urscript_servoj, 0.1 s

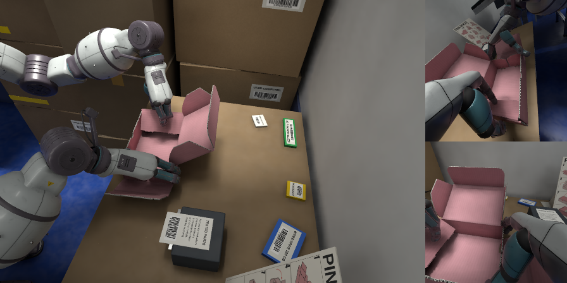R joints 52 24 -28 114 17 -80 69, 740 -70 795, 13 47 -87, 93 -37 -6, 119, tips 26 -39 136, 30 142 146, 6 139 148. L joints 67 17 -17 88 54 -97 -45, 781 130 811, -2 5 -100, -32 95 6, 30, tips 21 -20 154, 22 -86 155, 9 -55 93. Torso joints 399. Base. Camera 808 -544 1415, 16 66 -74, 98 -18 5
servoj([0.9061, 0.4104, -0.4926, 1.9844, 0.2957, -1.3932, 1.1990]) # right
rq_move(0) # right
set_thumb([0.026, -0.039, 0.136]) # right
set_index([0.030, 0.142, 0.146]) # right
set_middle([0.006, 0.139, 0.148]) # right
servoj([1.1682, 0.2987, -0.2941, 1.5436, 0.9402, -1.6866, -0.7833]) # left
rq_move(190) # left
set_thumb([0.021, -0.020, 0.154]) # left
set_index([0.022, -0.086, 0.155]) # left
set_middle([0.009, -0.055, 0.093]) # left
set_torso([0.399])
set_base([0.000, 0.000, 0.0000])

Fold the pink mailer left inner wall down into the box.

servoj([0.8904, 0.4111, -0.5041, 1.9825, 0.2564, -1.3569, 1.2005]) # right
set_thumb([0.022, -0.032, 0.140]) # right
set_index([0.030, 0.138, 0.148]) # right
servoj([1.2536, 0.3043, -0.4130, 1.4498, 0.9456, -1.7783, -0.9313]) # left
rq_move(199) # left
set_thumb([0.021, -0.024, 0.153]) # left
set_index([0.022, -0.082, 0.155]) # left
set_middle([0.009, -0.054, 0.092]) # left
set_base([0.000, 0.000, 0.0001])
